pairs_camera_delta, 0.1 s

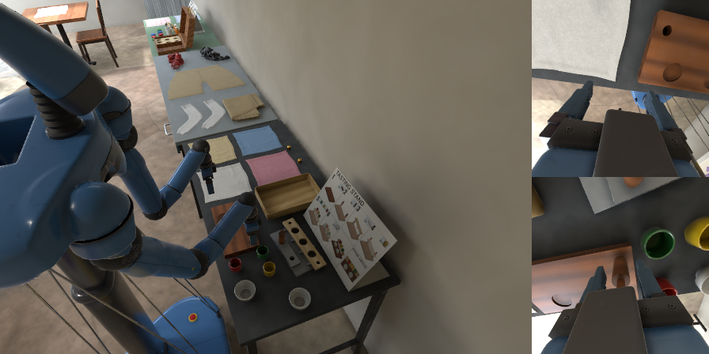R -63 258 1377, 4 73 68, 31 64 -70, 56. L -273 36 1532, 3 73 68, 31 64 -70, 94. Base. Camera 2015, -3 -73 -68

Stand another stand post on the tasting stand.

R: position x=-1 y=-22 z=-21 | L: position x=+0 y=+0 z=+0
